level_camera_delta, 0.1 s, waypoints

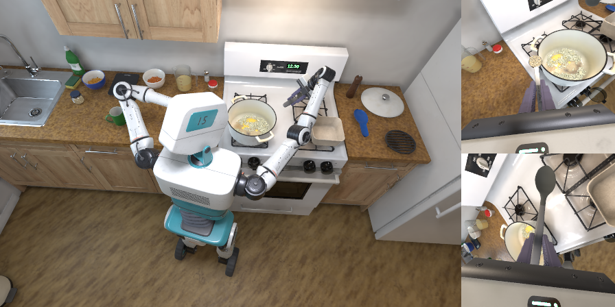R 348 1025 1026, -38 89 25, 58 44 -69, 23. L -67 1072 962, 35 75 56, 85 0 -53, 13. Base. Camera 2216, 2 83 56, 100 -2 0

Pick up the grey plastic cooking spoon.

R495478489492518514479 L500500500501500500488 B500500500
